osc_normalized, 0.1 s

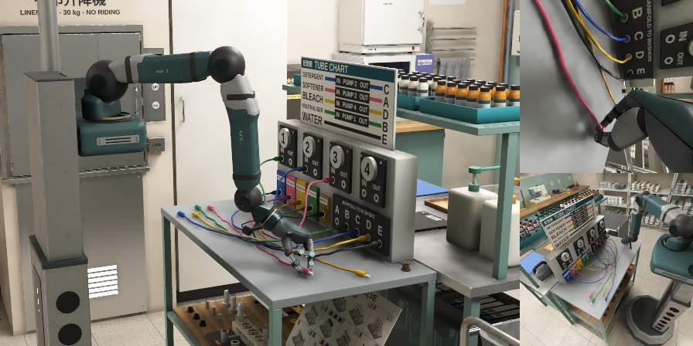R 481 -359 23, -1 -59 -80, 100 -1 0, 3, tips 15 35 124, 16 60 125, 7 45 62. Camera -392 -2022 707, 40 89 -22, 91 -41 0

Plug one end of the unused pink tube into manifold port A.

[0.013, 0.014, 0.094, -0.020, 0.025, 0.027, 1.00, 0.000, 0.000, 0.000, 0.000, 0.000, 0.000, 0.000, 0.000, 0.000]
